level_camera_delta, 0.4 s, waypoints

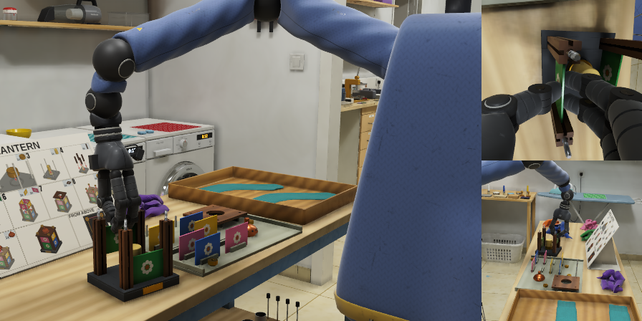R -257 381 1245, 13 98 -13, 67 -19 -72, 0, tips 0 -10 176, 15 10 178, -15 10 178. Camera 506, 0 19 98, 100 -2 0

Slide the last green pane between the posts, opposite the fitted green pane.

R500544499492500493500t500515493i500489495m500488494
